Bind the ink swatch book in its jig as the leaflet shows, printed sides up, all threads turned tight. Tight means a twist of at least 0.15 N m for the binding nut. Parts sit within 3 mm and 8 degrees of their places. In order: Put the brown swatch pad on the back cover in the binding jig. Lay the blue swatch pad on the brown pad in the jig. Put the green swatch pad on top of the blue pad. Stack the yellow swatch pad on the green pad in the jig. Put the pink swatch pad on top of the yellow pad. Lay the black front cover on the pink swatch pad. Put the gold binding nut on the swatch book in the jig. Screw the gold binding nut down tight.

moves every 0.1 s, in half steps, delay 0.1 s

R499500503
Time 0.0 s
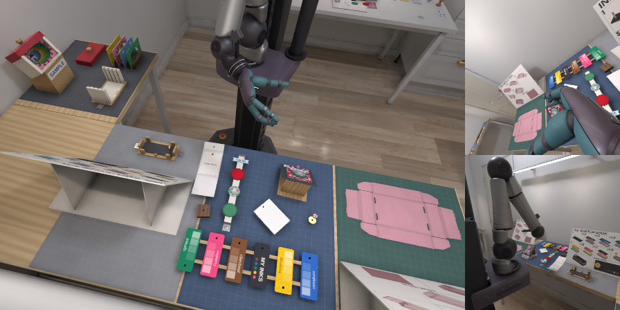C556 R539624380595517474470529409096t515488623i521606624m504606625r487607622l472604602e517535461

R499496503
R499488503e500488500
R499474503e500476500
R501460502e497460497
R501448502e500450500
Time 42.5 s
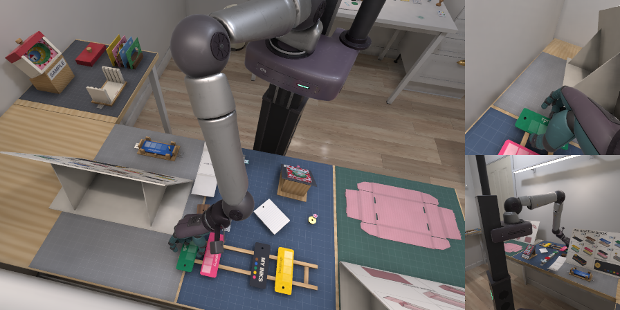C556 R476685292490593464402497519035t515512625i515581625m506544574r490540566l479539560e490563347

R501526502500500500500
R501518502
R501508502
R501504502
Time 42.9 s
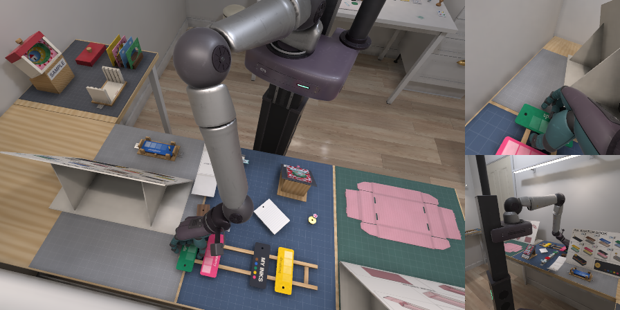C556 R476689292490593464402497519035t515512625i515581625m506544574r490540566l479539560e490566346

hold
Rt500505500i500495500
hold
Ri500495500
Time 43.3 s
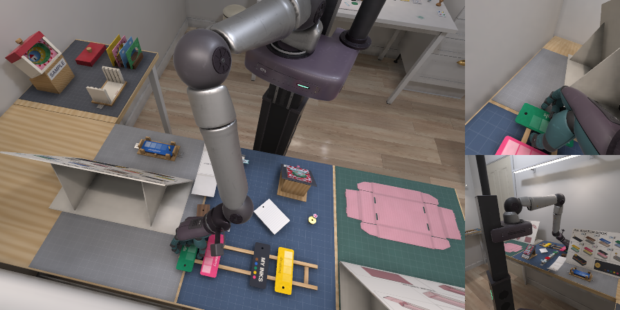C556 R476689292490593464402497519030t515515625i515577625m506543574r490540566l479539560e490566346

Rt500504500i500495500
Rt500504500
Rt500502500i500498500
Rt501506499i501495499m500500499r500500499l500500499
Rt501509498i501491498m500500497r500500497l501500497
hold
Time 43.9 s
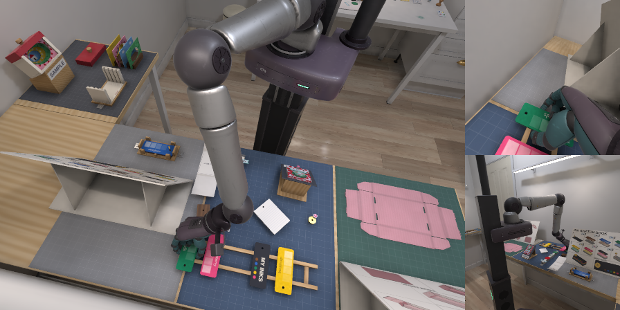C556 R476690292490593464402497519027t515518625i515575625m506544573r490540565l479539559e490566346

Rt500510499i501490499m500500497r500500497
Rt500510499m500500497r500500497l501500497
Rm500500497
Rm500500497r500500497
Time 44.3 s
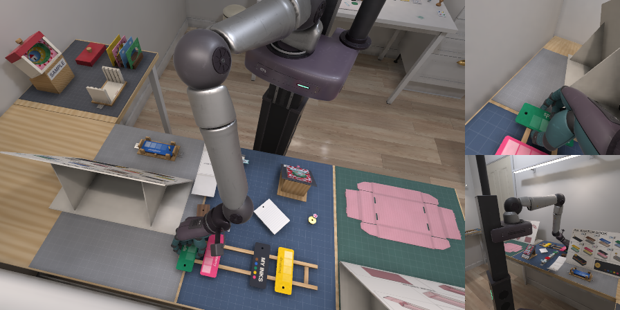C556 R476690292490593464402497519026t515518624i515574626m506544569r491540561l480539555e490566346

Rm500500497r500500497l500500498
hold
Rm500500497r499501498l500501498
hold
R499498503
Rm500501498r500501499l500501499
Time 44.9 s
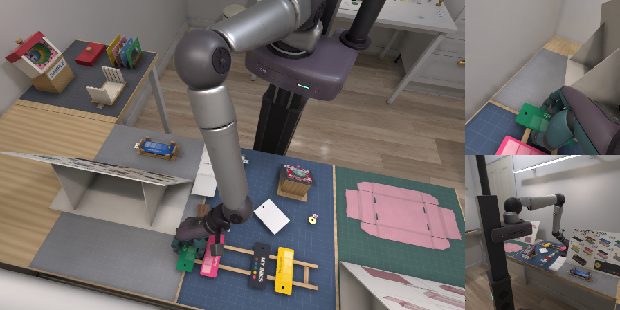C556 R476689292490593464402497519026t515518624i515574626m506544564r490541558l479540552e490566346

hold
R499498504
Rr500501499l500501499
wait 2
R501484502
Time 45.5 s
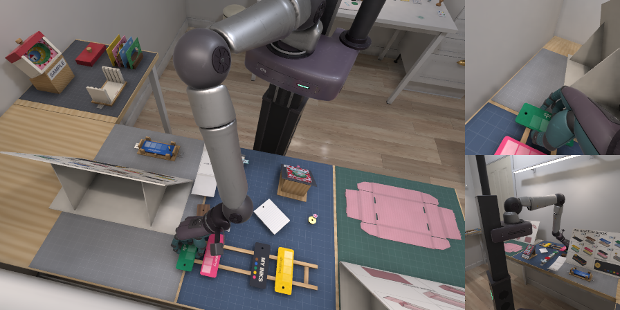C556 R476689292490593464402497519027t515518624i515574626m506545563r490542556l478542551e490566346

R502468506500498500500
R514456523499490504500
R530456547499482509500
R545462574499470517500
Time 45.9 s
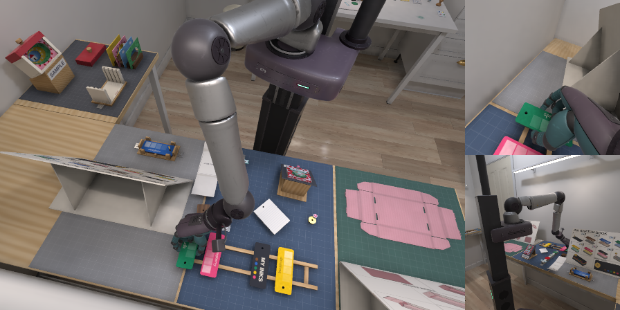C556 R478684295490592463401495515027t515518624i515574626m506545563r490542556l478542551e490560347

R553468594499460521500e505472503
R558474608499454523500
R556478616502450525500
R551480618505448523500
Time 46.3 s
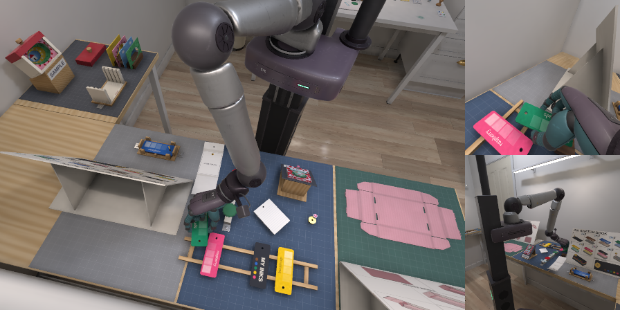C556 R487679311487591460402482491027t515518624i515574626m506545563r490542556l478542551e491556347

R542480619509446522500
R528480615512444519500
R515480611514442518500
R500480603516442516500t502510498r499501499
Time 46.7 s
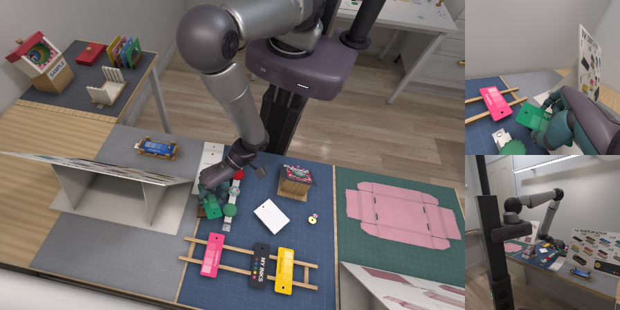C556 R492676330488592462413472460027t515518624i515574626m506545563r490542556l478542551e493557346

R488482599516444516500
R475482592516446516500
R463482588516448516500
R451484583515448514500
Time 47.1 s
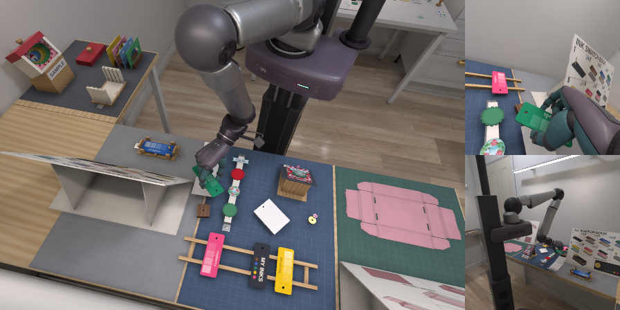C556 R489673345491594468433470432026t516518624i515574626m506545563r490543556l478542551e492557346

R442486582514450512500
R430488581516452512500
R419490581516454512500
R406492581518456509500
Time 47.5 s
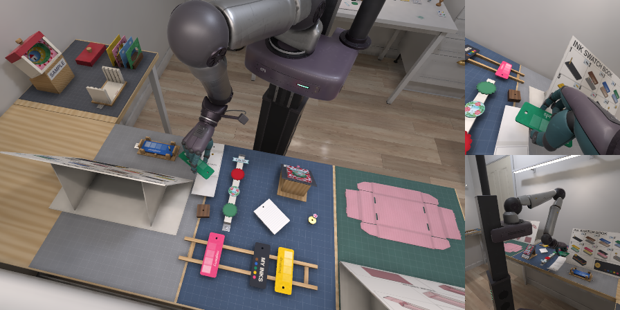C556 R478671359492596474456473414026t516518624i515574626m506545563r489543556l478542551e488557349

R395496580516458505500t500509499e468516525
R386500577516462497500e464522531
R383504575517468486500e459526536
R384506569515476476500e452530547
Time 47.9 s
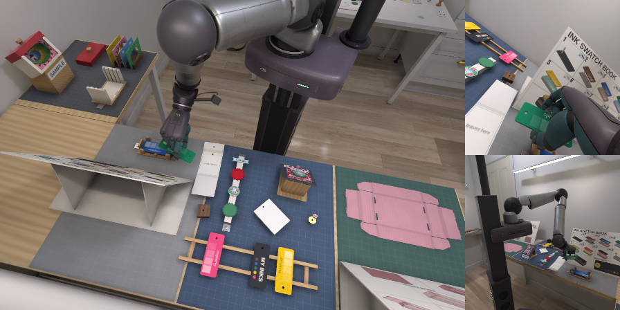C556 R460671371497598481477481405027t516518624i515574626m506545563r489543556l478542551e482560354

R386508564514486466500e448534554
R394512557512492460500e447544559
R403514550512496458500
R424516539509498463500
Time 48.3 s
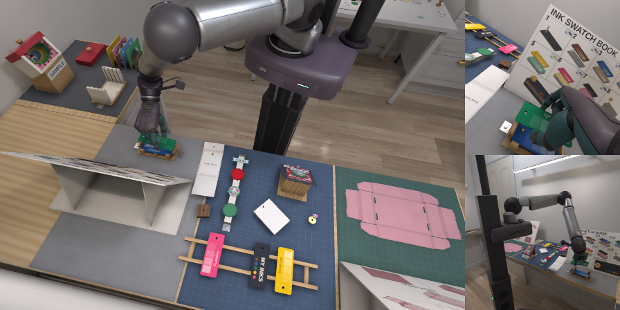C556 R443673381519597488481492402027t516518624i515574626m506545563r489543556l478542551e473567364

R446516528506498473500
R471512516503500484500
R488506508502500493500
hold
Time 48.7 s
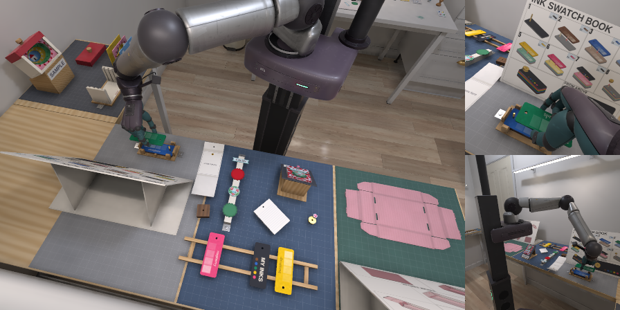C556 R436676385531595491481497402027t516518624i515574626m506545563r489543556l478542551e469572370

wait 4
R504498499
hold
hold
hold
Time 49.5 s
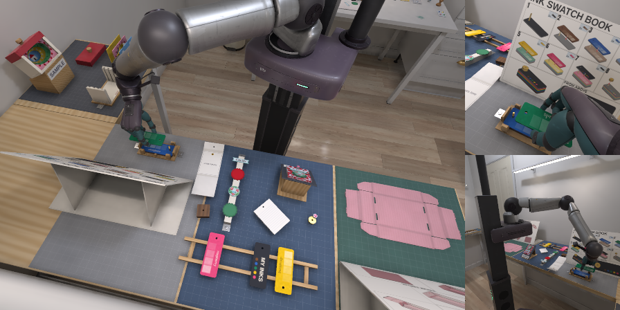C556 R436676384531595491481497402027t516518624i515574626m506545563r489543556l478542551e469572370

R520510496
R537520492500498500500
R544524492
R536522495t499510499i501490498
